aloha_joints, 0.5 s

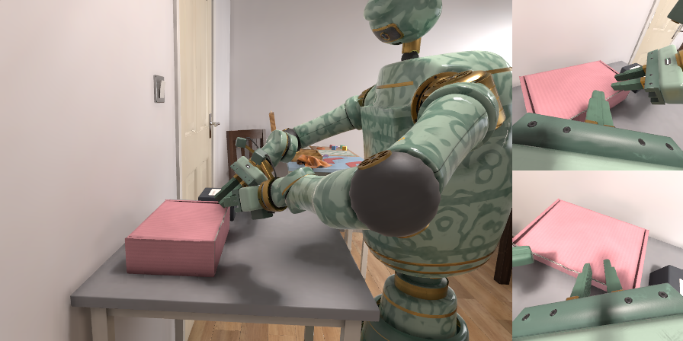R joints 71 27 -83 119 47 -95 81, 520 -20 112, 72 24 -65, 51 -82 25, 23. L joints 74 54 -97 130 -3 -45 92, 487 80 136, 72 -62 -32, -66 -74 -7, 0. Torso joints 285. Base. Camera 397 860 369, 4 -98 -20, -100 -5 2
[1.283, 0.950, -1.693, 2.272, -0.046, -0.784, 1.606, 0.00, 1.237, 0.473, -1.441, 2.070, 0.821, -1.652, 1.408, 0.21, 0.285, 0.000, 0.000, 0.000]

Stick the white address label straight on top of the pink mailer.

[1.991, 0.719, -2.337, 1.742, 0.253, 0.192, 1.130, 0.00, 1.195, 0.684, -1.795, 2.364, 0.442, -2.042, 1.320, 0.31, 0.284, 0.000, 0.000, 0.000]
